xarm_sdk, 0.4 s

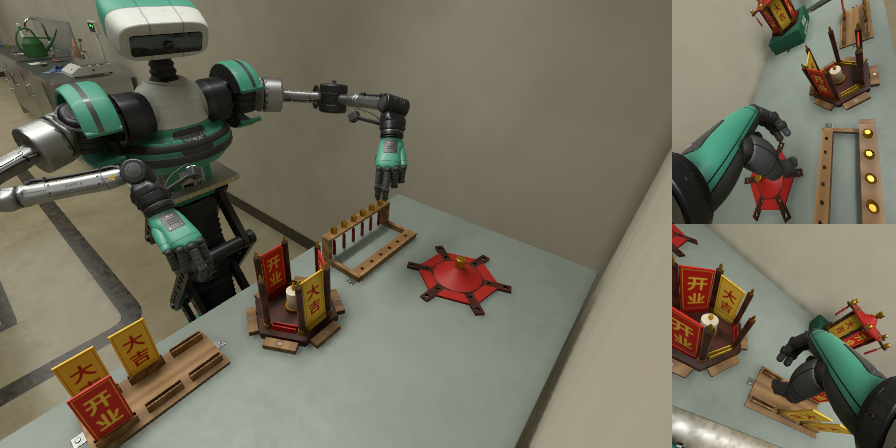R 419 -199 202, 9 1 -100, 100 0 9, 28, tips 15 25 124, 24 68 125, 7 68 125, -10 40 66, -22 39 59. L 536 272 242, 0 0 -100, -58 81 0, 34, tips 15 -22 124, 24 -71 125, 6 -71 126, -10 -40 66, -21 -39 59. Base. Camera 1018 -415 689, -57 61 -55, 73 68 -1
right.set_servo_cartesian([418.5, -199.2, 202.2, 175.1, -0.4, 90.2])
right.set_gripper_position(248)
right.move_thumb(14.8, 25.1, 124.2)
right.move_index(23.6, 68.0, 125.1)
right.move_middle(6.9, 68.2, 125.4)
right.move_ring(-9.8, 40.4, 65.9)
right.move_little(-21.6, 38.8, 59.4)
left.set_servo_cartesian([536.0, 272.2, 242.1, 180.0, -0.3, -144.5])
left.set_gripper_position(297)
left.move_thumb(15.2, -22.3, 124.4)
left.move_index(23.7, -71.0, 125.1)
left.move_middle(5.8, -70.8, 125.6)
left.move_ring(-10.2, -40.5, 65.7)
left.move_little(-21.2, -39.4, 59.4)
base.move(0.0, 0.0, 0.0)

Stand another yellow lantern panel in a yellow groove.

right.set_servo_cartesian([411.4, -301.8, 192.5, 175.5, -0.7, 89.7])
right.set_gripper_position(250)
right.move_thumb(14.8, 24.7, 124.1)
right.move_index(23.6, 67.2, 125.1)
right.move_middle(6.8, 68.0, 125.1)
right.move_ring(-9.9, 41.0, 65.3)
right.move_little(-21.4, 38.8, 59.5)
left.set_servo_cartesian([535.9, 272.1, 242.1, 179.9, -0.3, -144.5])
left.move_thumb(14.9, -21.8, 124.3)
left.move_index(24.3, -71.4, 125.9)
left.move_middle(5.7, -70.8, 125.6)
left.move_ring(-10.3, -40.4, 65.2)
left.move_little(-21.5, -39.5, 58.8)
base.move(0.1, 0.2, 0.0)
